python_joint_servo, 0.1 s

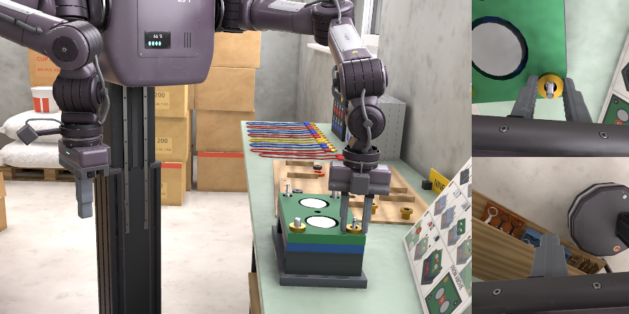R joints 103 71 -121 122 -72 -6 49, 370 -301 167, 0 0 -100, -100 0 0, 0. L joints 87 17 -113 57 -69 10 86, 597 148 121, 0 0 -100, 73 68 0, 29. Torso joints 844. Base. Camera 1185 -591 491, -77 58 -26, 60 80 3
right.servo_j([1.805, 1.239, -2.112, 2.132, -1.253, -0.107, 0.851])
right.gripper.move(0.000)
left.servo_j([1.525, 0.291, -1.964, 1.001, -1.196, 0.174, 1.504])
left.gripper.move(0.029)
torso.move(0.844)
base.move(0.000, 0.000, 0.000)

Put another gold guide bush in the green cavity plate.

left.servo_j([1.526, 0.291, -1.964, 1.000, -1.197, 0.174, 1.504])
left.gripper.move(0.044)
